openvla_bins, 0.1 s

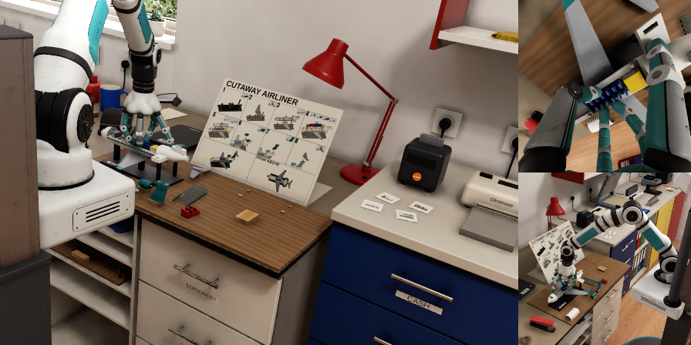R -343 -94 1534, -14 90 40, -52 28 -81, 24, tips 0 -21 146, 94 -31 144, 12 15 146, -12 15 146, -89 -29 145. Base. Camera 661, 13 -91 -39

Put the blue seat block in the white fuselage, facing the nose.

128 128 128 128 128 128 42 128 128 128 128 128 128 128 129 128 128 129 128 128 128 128 128 128 128
